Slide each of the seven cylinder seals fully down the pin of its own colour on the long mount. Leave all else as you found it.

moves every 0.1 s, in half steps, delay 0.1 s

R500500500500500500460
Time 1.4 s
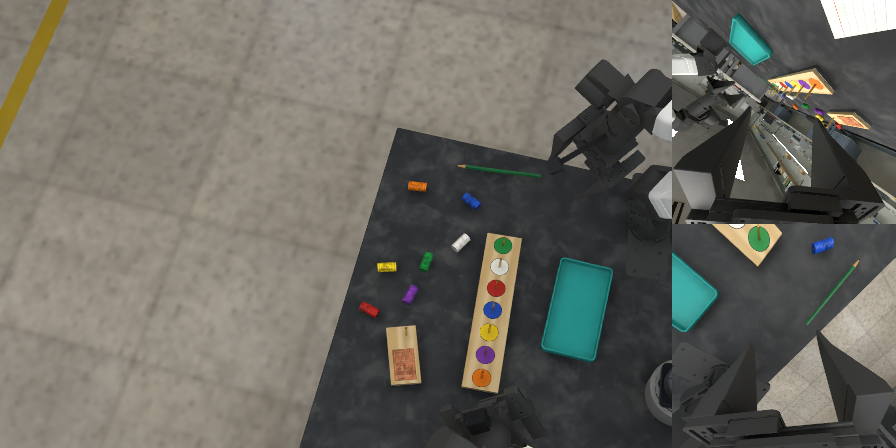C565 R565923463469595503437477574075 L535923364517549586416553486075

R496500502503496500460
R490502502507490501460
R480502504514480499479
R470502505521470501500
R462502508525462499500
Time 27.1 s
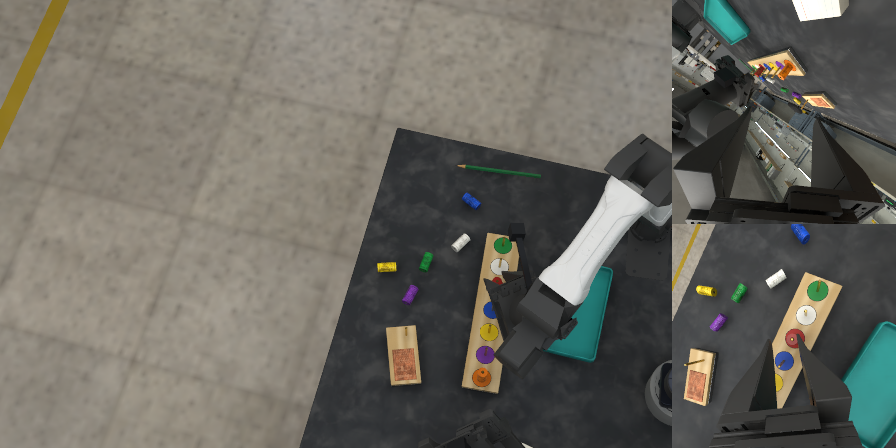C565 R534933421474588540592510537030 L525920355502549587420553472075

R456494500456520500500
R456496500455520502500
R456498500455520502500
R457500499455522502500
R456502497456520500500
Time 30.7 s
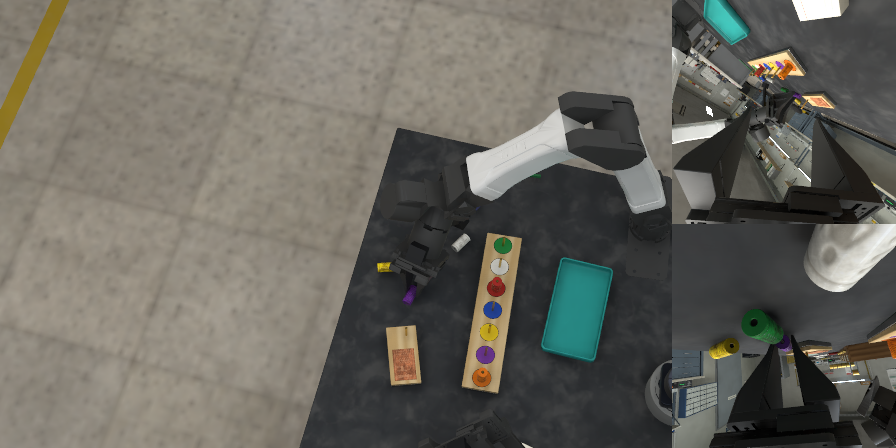C565 R500946421465567435589502454015 L525920355502549587420553472075

hold
hold
R501492501501506493500
R503476503501512484500
R502466504501520476500
R500460500500526470500
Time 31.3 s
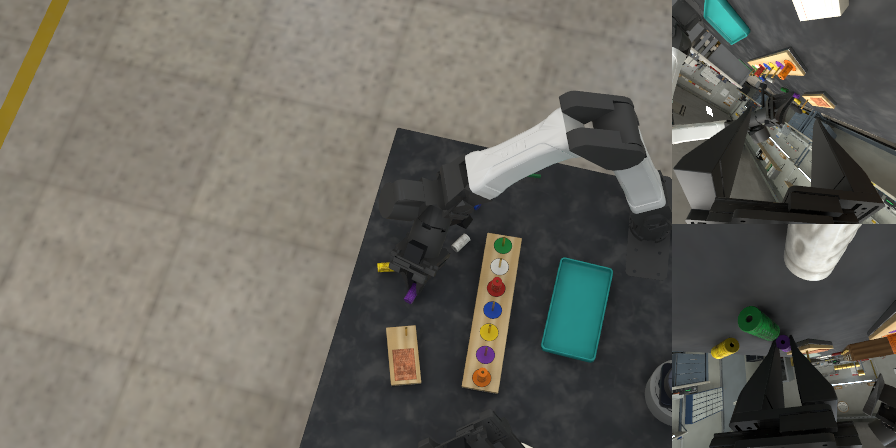C565 R501945421467570437587496450015 L525920355502549587420553472075

R504464493500528467500
R509472487502528466500
R516482482501528463500
R520484478500530462500
R522484477500530462500
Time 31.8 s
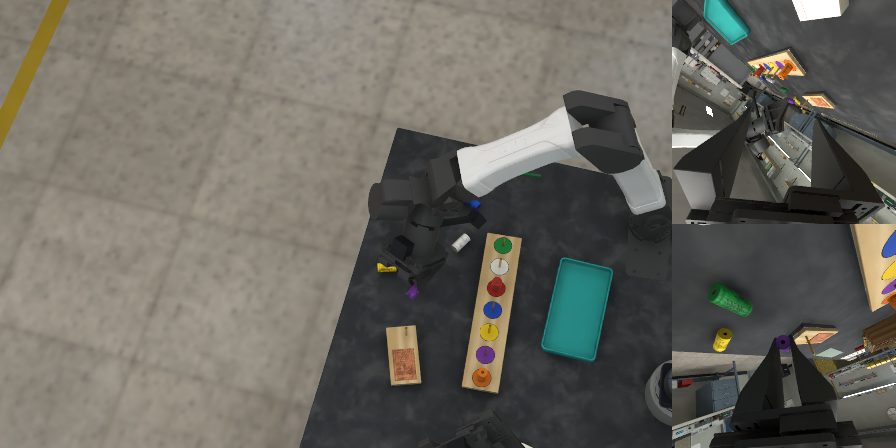C565 R503938420473578443572477434015 L525920355502549587420553472075

R523482475500530462500
R525482476501530463500
R525484476501530463500
R526484475501530463500
R525486474500530462500
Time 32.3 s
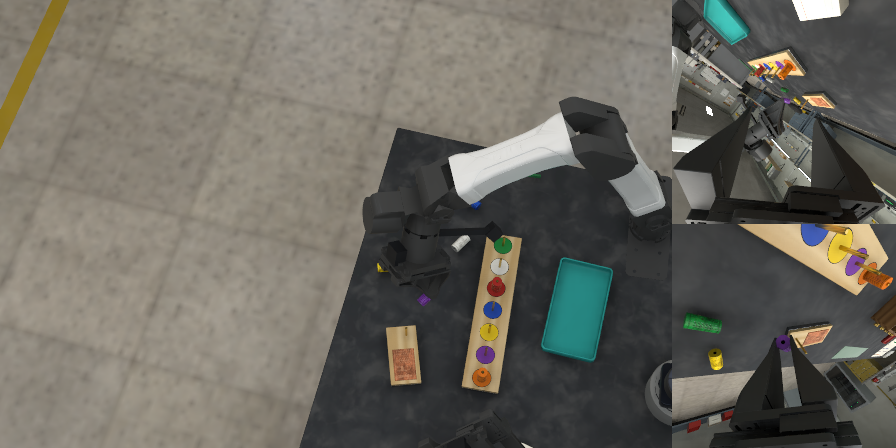C565 R508935415483584449546461421015 L525920355502549587420553472075

R525486474500530462500
R523488472500530462500
R523488472503530462500
R525488474503530462500
R526488472501530463500
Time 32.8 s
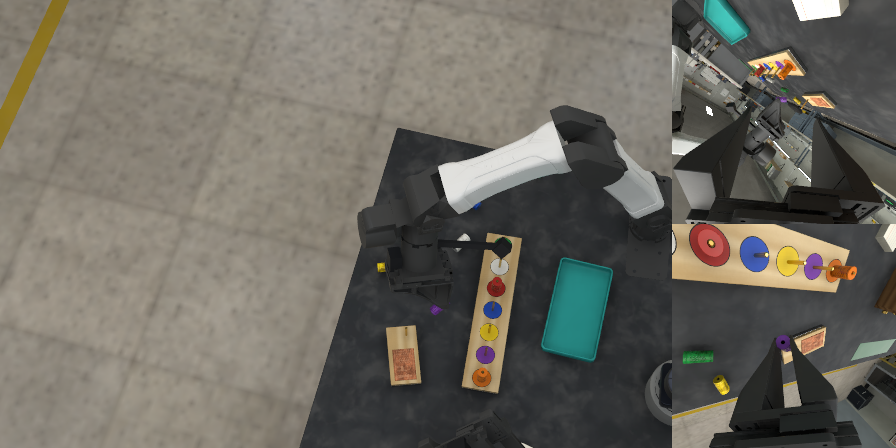C565 R513932409496587451515452414015 L525920355502549587420553472075

R527486474500530462500
R527486474500530462500
R525486474500530462500
R525488474500530462500
R525490474500530462500
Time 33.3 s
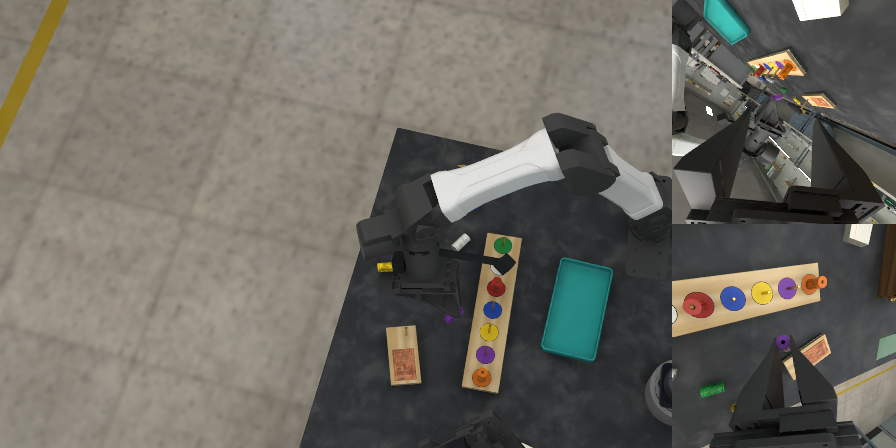C565 R519929404510587451482453413015 L525920355502549587420553472075

R524490471500530462500
R523490472500530462500
R522488471500530462500
R522486471500530462500
R522488471499530463500
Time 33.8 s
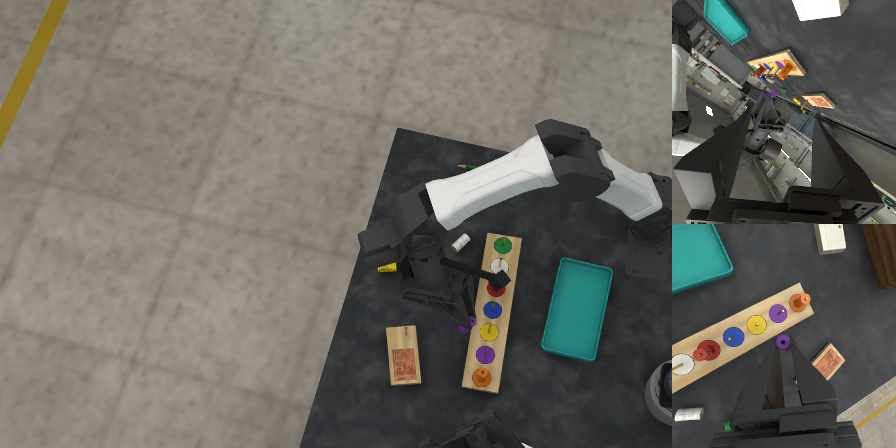C565 R524927399522583448452463421015 L525920355502549587420553472075

R520488472499530463500
R523492475499530460500
R523492475500530459500
R520492478500530459500
R516494482500528462500
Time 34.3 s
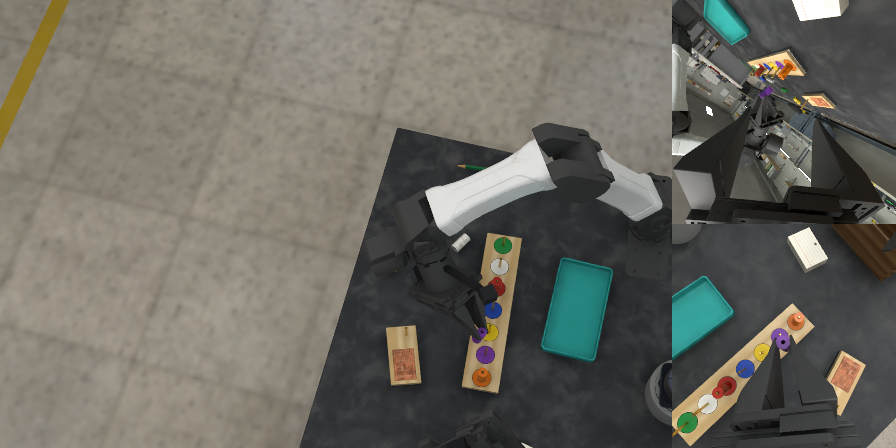C565 R529925393532574441426481436015 L525920355502549587420553472075

R514504488500524467500
R512512490500518473500
R508512494499512483500
R504508496
hold
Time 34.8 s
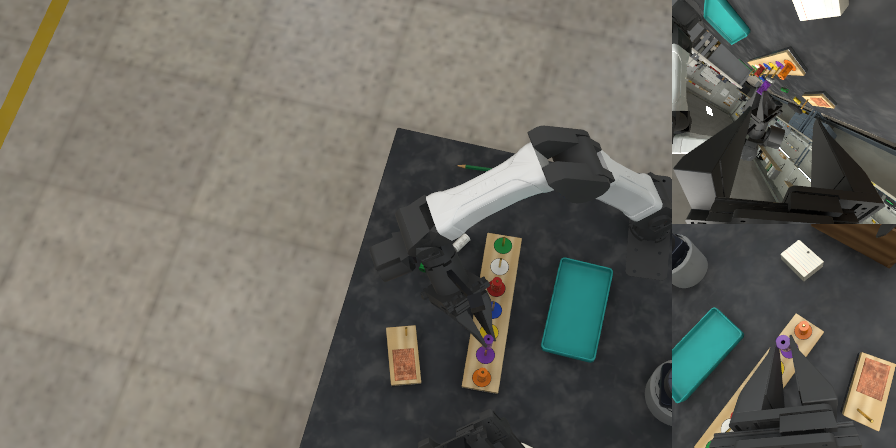C565 R530926392536569437416495445015 L525920355502549587420553472075

hold
R499512501
R500524503500502497500
R500532503
R499534501
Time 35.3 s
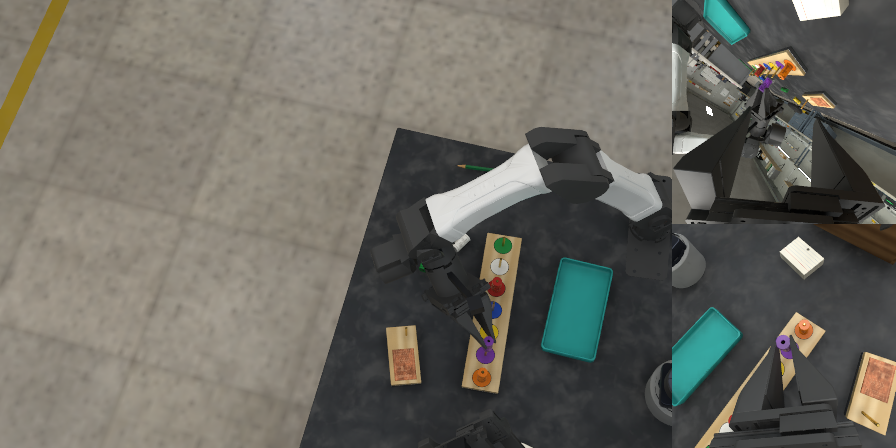C565 R531929392537569437416495446015 L525920355502549587420553472075

R497526500
hold
hold
hold
R500520503501500499509
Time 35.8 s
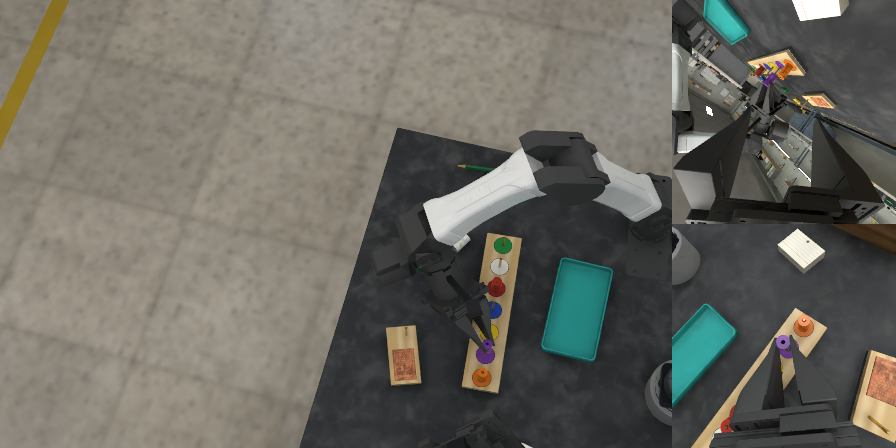C565 R530932392537568437416495446015 L525920355502549587420553472075

R500532503
R501540501
R501536501
R500530503
R501522501
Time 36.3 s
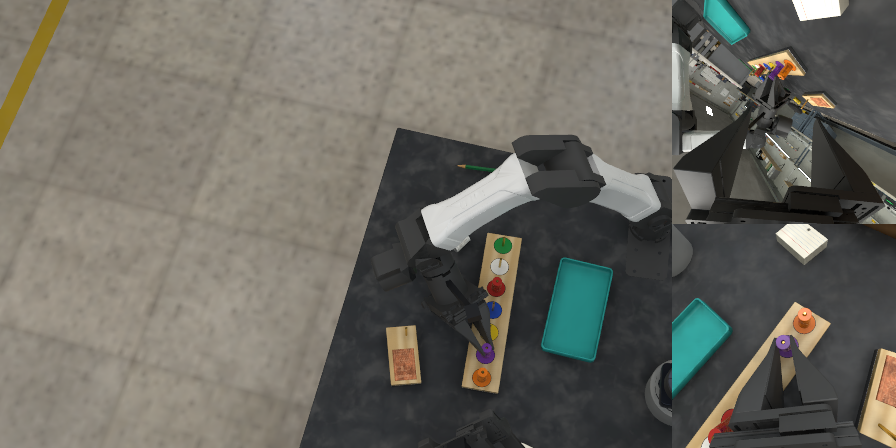C565 R531938392537568437416496446015 L525920355502549587420553472075

R502516504
R500514506
hold
hold
R501514501501500499510
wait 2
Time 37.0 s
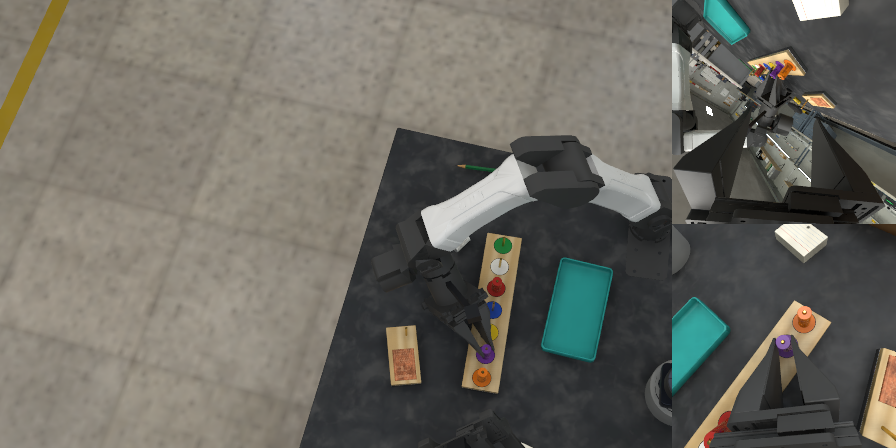C565 R530939391537568437416496446025 L525920355502549587420553472075

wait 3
R500488508503498503500
R496468516504498504500
R492454517509492514500
R485452516512488525500
R478460521515484533500
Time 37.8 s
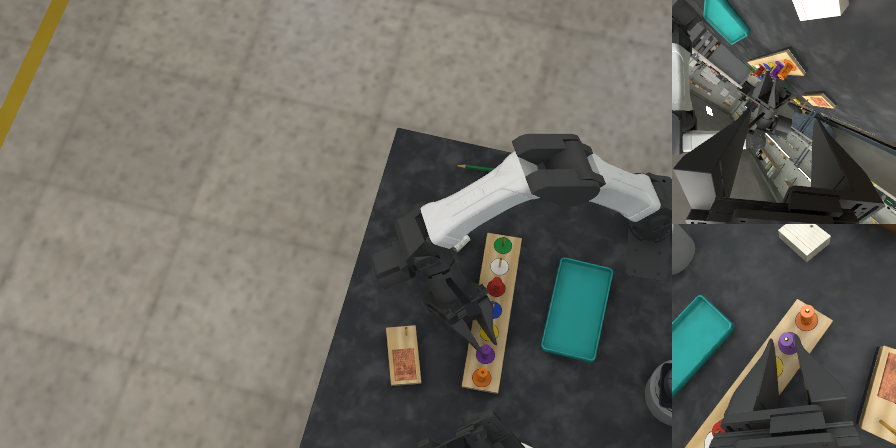C565 R530936393537570439417496445025 L525920355502549587420553472075

R473472529517482538505
R466484537518480539500
R463494540520478540500
R458498545521478542500
R456500547521478542500
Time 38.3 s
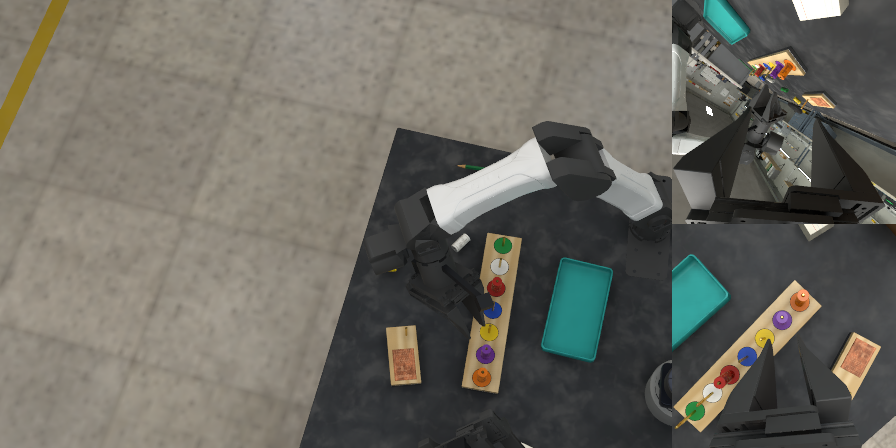C565 R525931399524585453428483433030 L525920355502549587420553472075

R454500547520478540500
R452500546520478540500
R454502547520478540500
R454502547521478542500
R455502546521478542500
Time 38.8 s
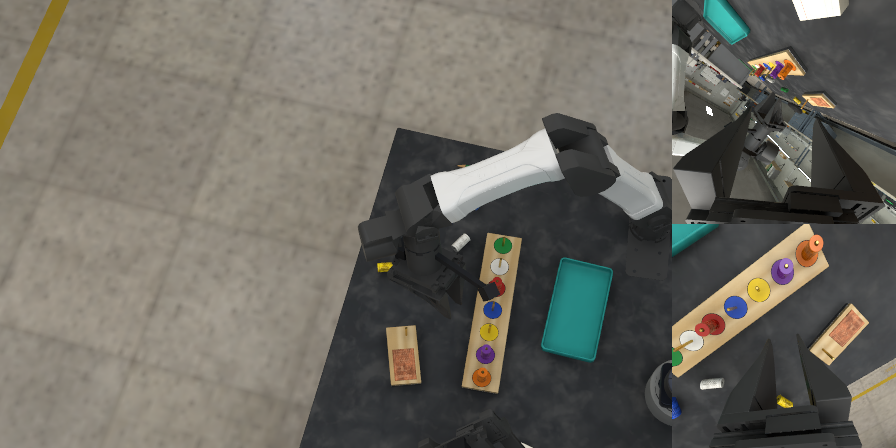C565 R516932409504595469446476419030 L525920355502549587420553472075

R458504545520480540500
R458506548520480540500
R457506550520480540500
R455506548520478540500
R455508546520478540500
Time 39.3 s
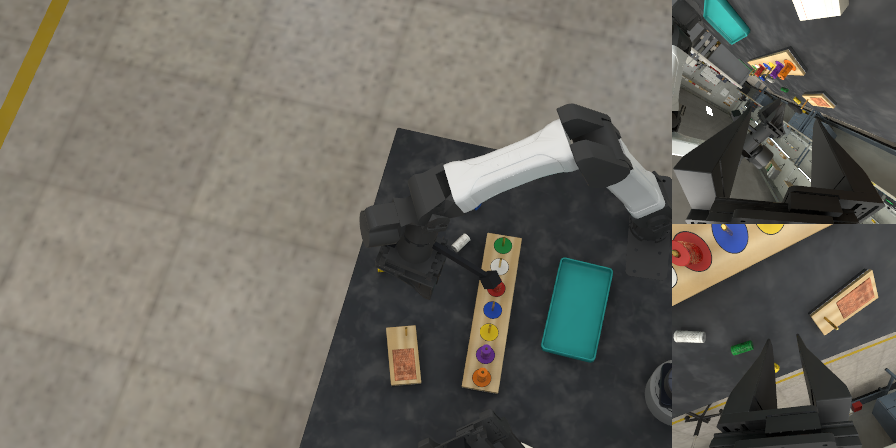C565 R505934419477596483469476408030 L525920355502549587420553472075

R453508544520478540500
R455508543520480540500
R456506541521480542500
R460508540521480539500
R466508534521478539500
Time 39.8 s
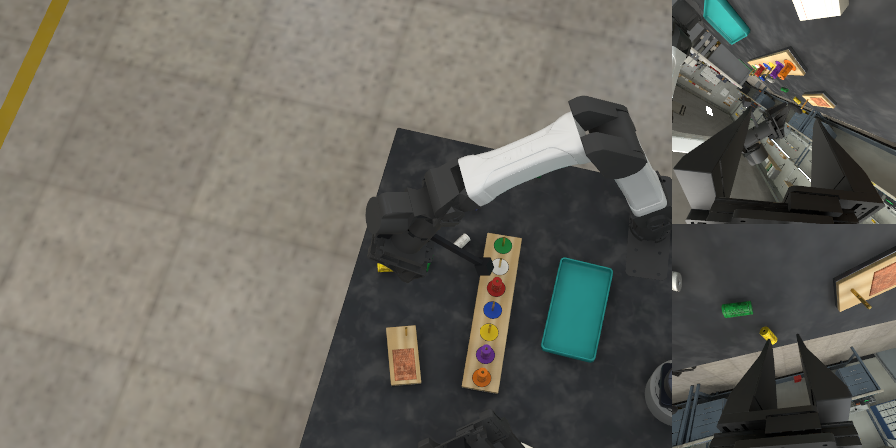C565 R497936427454588490488483402030 L525920355502549587420553472075

R470508529521478539500
R480512522517482535500
R486516517514488526500
R493512510509492517500
hold
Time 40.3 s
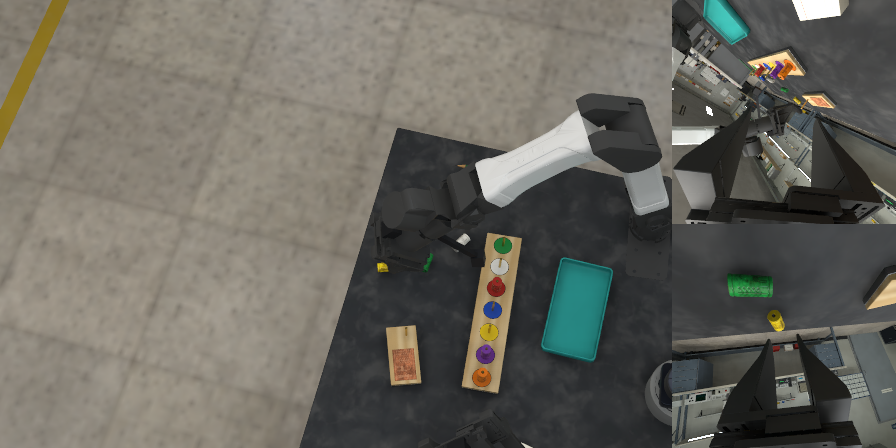C565 R491939432434575493505495400030 L525920355502549587420553472075

R499498507502500504500
hold
R499500504
R499512504
R499526507501502501500
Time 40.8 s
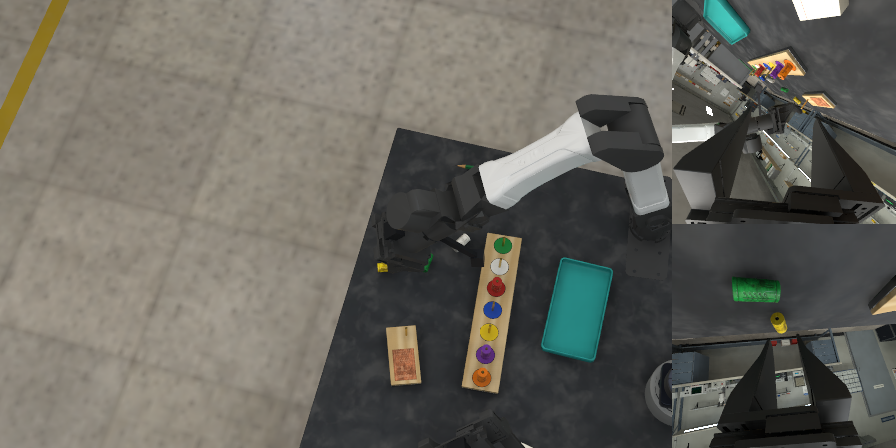C565 R491940433432573493507497400030 L525920355502549587420553472075

R499536507
R500540506500502500500
R502534504
R504526504
R503516506
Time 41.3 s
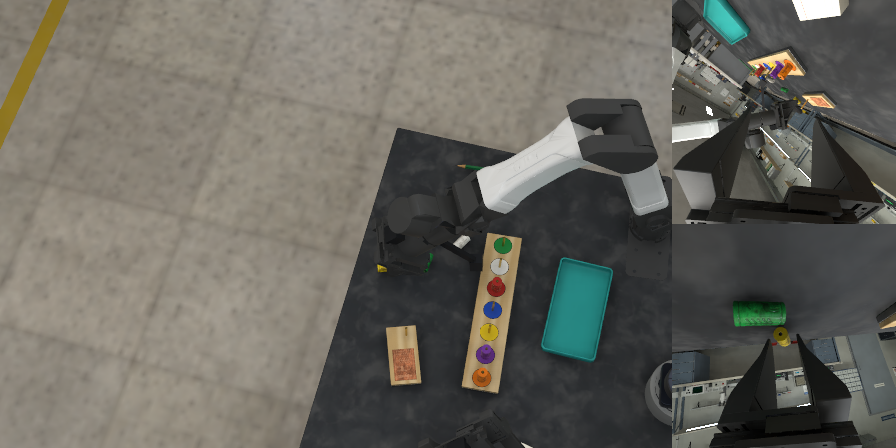C565 R490945433431572494506497400030 L525920355502549587420553472075

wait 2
R501506501501502499500
hold
R500506506
R500506506500502500470
hold
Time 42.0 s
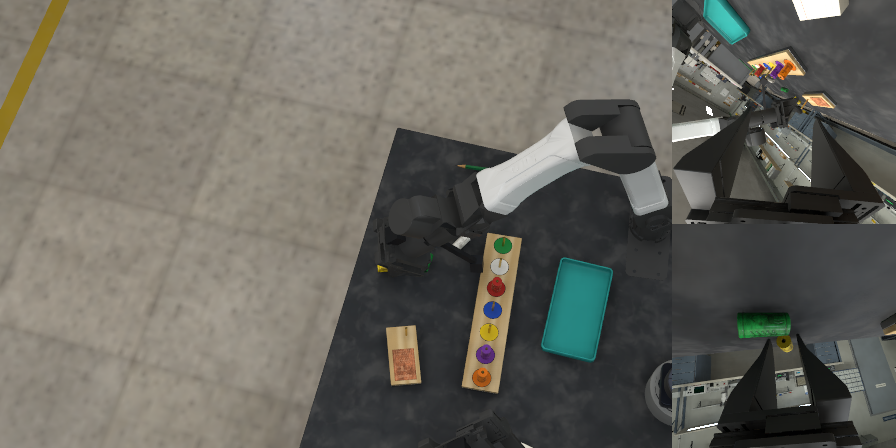C565 R491947434431572494505497400030 L525920355502549587420553472075

hold
hold
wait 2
R504490501497504492500
R504474501492508485500
R510464498488512475500
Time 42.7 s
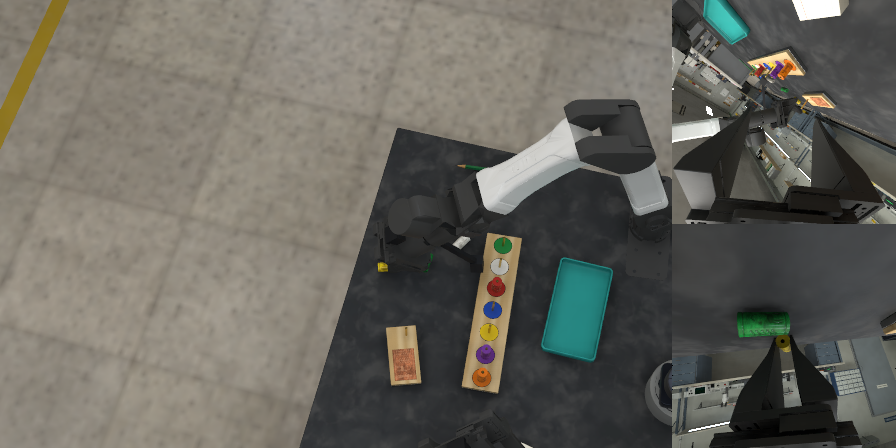C565 R491946434433574494505496400015 L525920355502549587420553472075

R511462494485516469500
R517466488480520465500
R523474481479520464500
R534478475479520461500
R541480470479520461500
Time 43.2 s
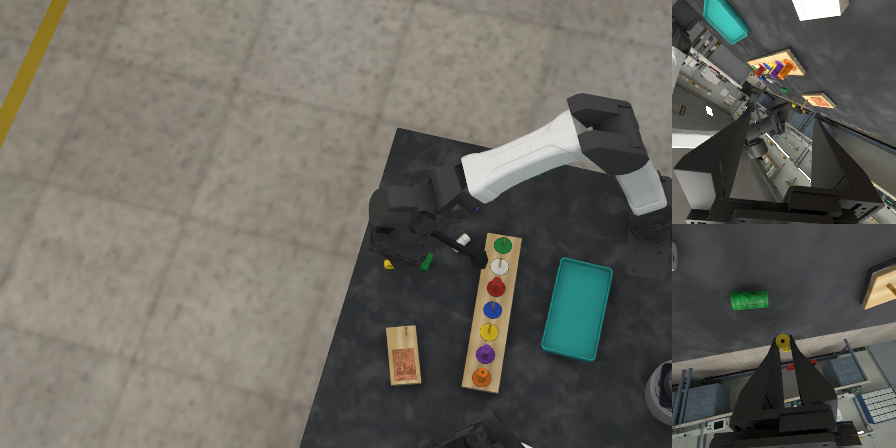C565 R495939431451587491491485402015 L525920355502549587420553472075

R544480470479522461500
R544480470480522463500
R544478467480522463500
R545478463479520461500
R547478462479520461500
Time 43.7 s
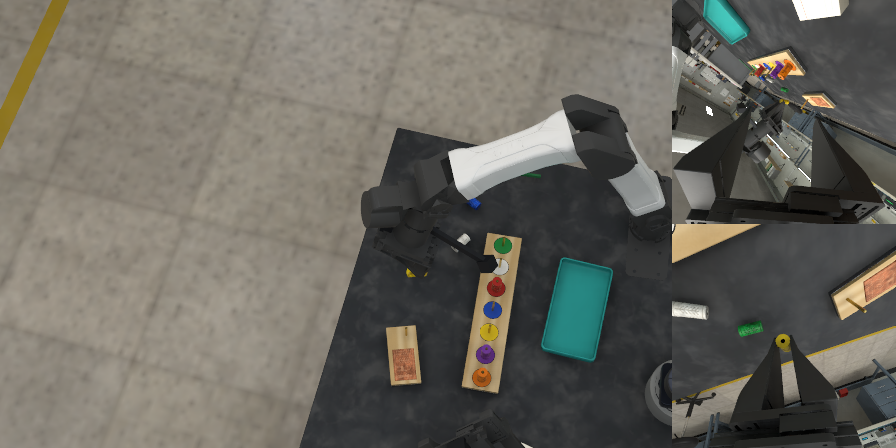C565 R505935425475595483470476408015 L525920355502549587420553472075

R548480460479520461500
R545480460479520461500
R544482462479520461500
R544482462479518461500
R545484457479518461500
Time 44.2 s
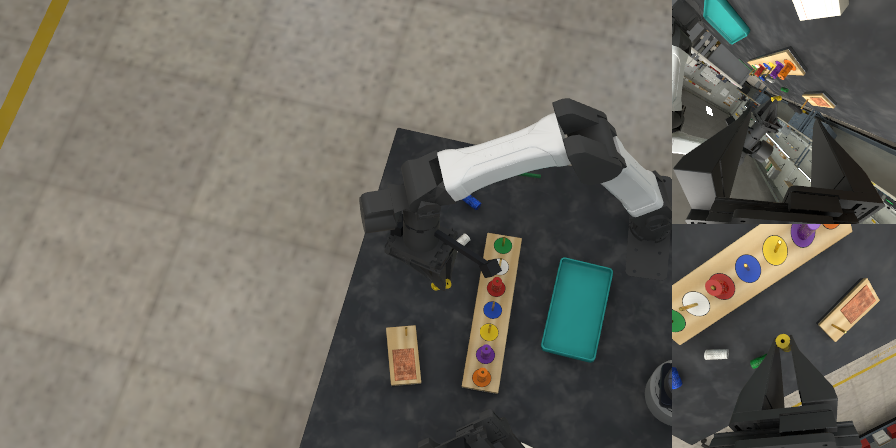C565 R515931417502595469448474419015 L525920355502549587420553472075

R545484457480520463500
R544484459480520463500
R545484460479520461500
R547486462479520461500
R547486462477520460500
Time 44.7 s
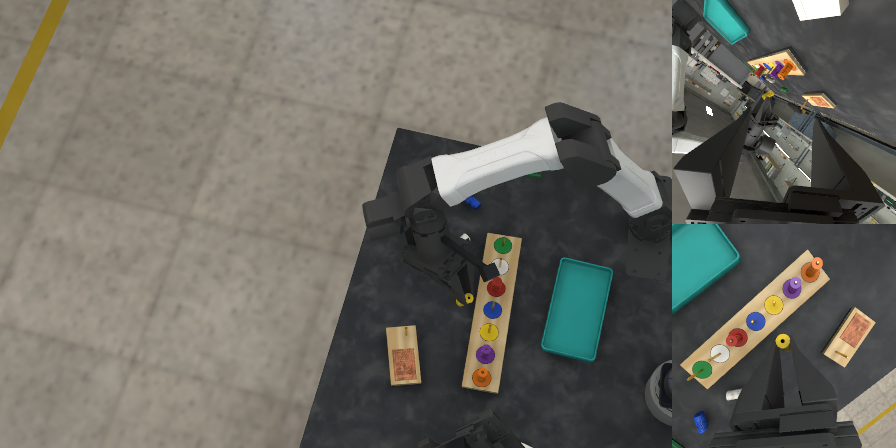C565 R525927408521586453431480431015 L525920355502549587420553472075

R544486464480520460500
R537486469480520460500
R529486475479518461500
R519500479482516467500
R514512485485512472500
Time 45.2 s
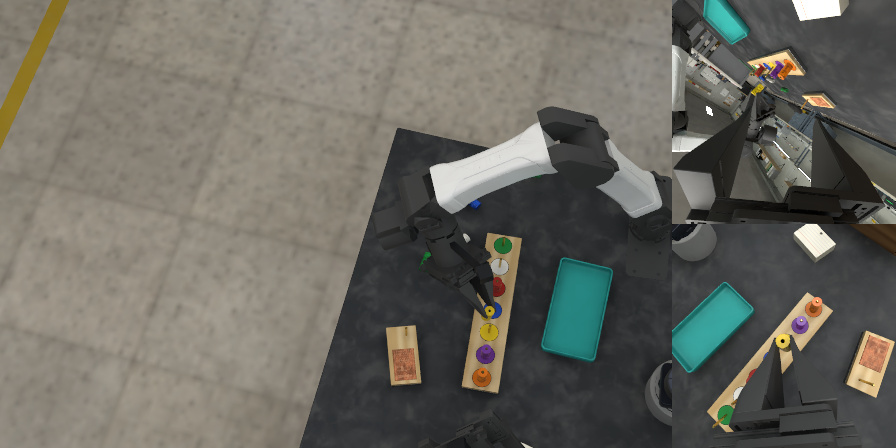C565 R531924403534572439419490443015 L525920355502549587420553472075

R508514494
R501508499495506490500
R500502500
R500502500
hold
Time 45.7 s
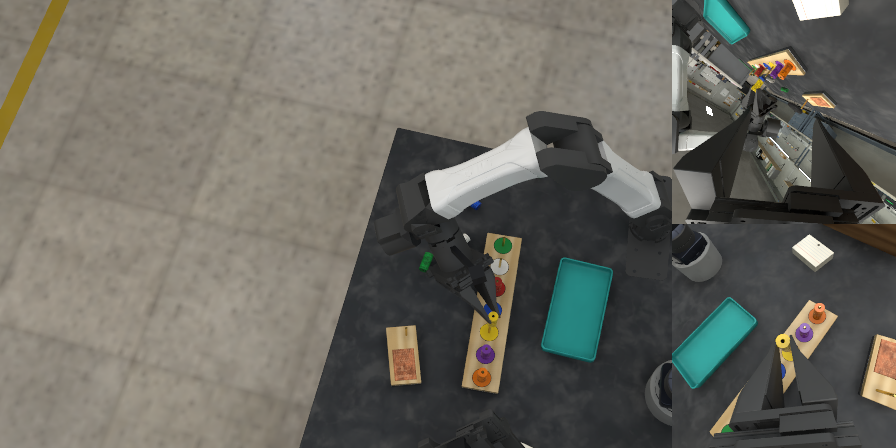C565 R533926402538565434416495446015 L525920355502549587420553472075

R497502500
R496510502500502497500
R496518502
R496516502
hold
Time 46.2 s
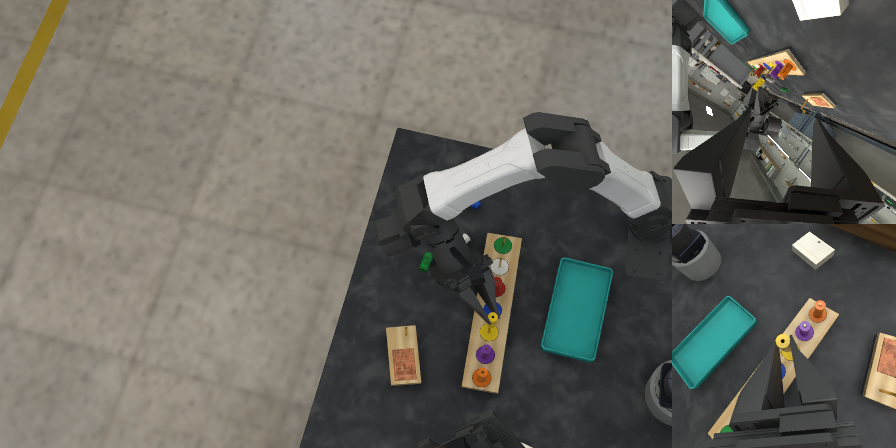C565 R533928402538565435416496447015 L525920355502549587420553472075

R499504501
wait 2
R499508501
R497514503
R497524503
R499530501
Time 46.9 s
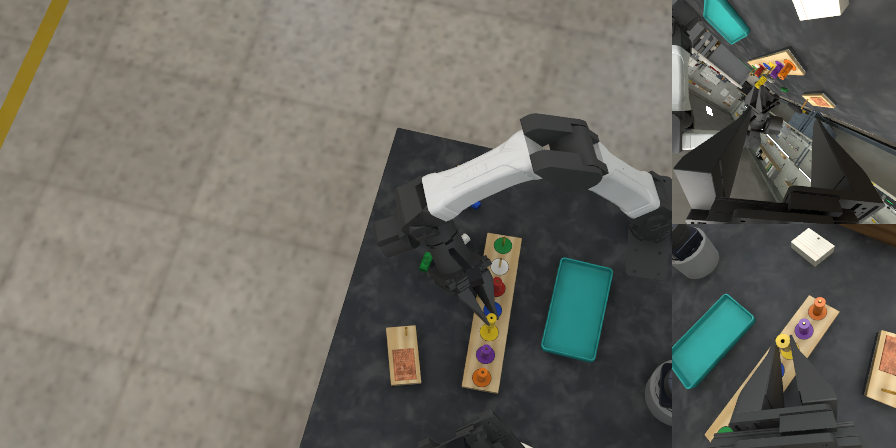C565 R532930402538565434415496447015 L525920355502549587420553472075

R499526501
hold
hold
hold
R497520503501500501509
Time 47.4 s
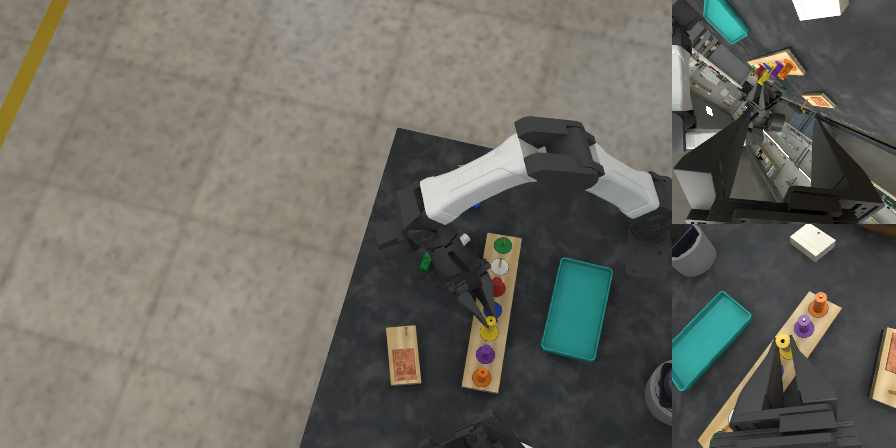C565 R532932402538565434415496447015 L525920355502549587420553472075

R499532504
R497538503
R497538503
R497534503503500503500
R497528503
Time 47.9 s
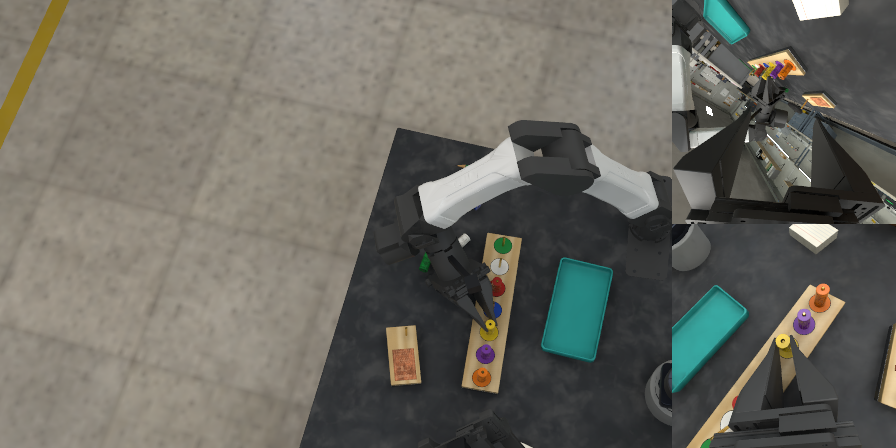C565 R532937402539564434415497447015 L525920355502549587420553472075

R496520504
hold
hold
R497514503501500501510
hold
hold
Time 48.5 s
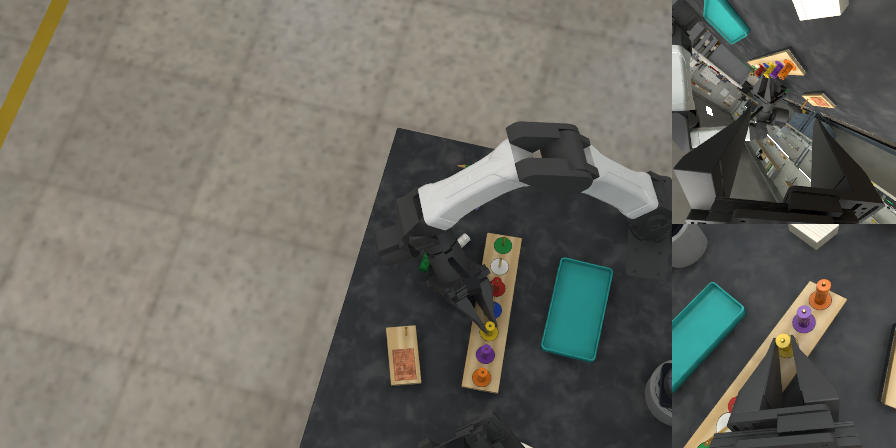C565 R532939402538565434415496447025 L525920355502549587420553472075

R499512504
hold
hold
hold
R495488509504498501500
R492468514507498504500
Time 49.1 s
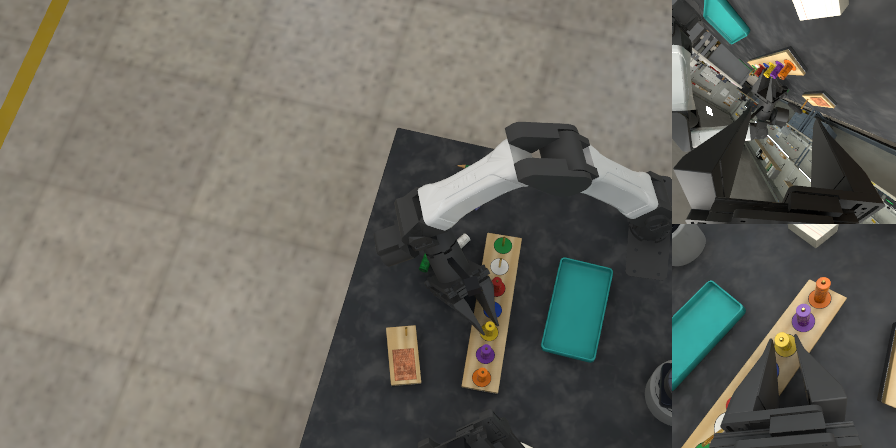C565 R532939402538565434415496447025 L525920355502549587420553472075

R491456519515498511500
R494454521522498520500
R495462531529496527500
R495472544534496531505
R498486555537496531500
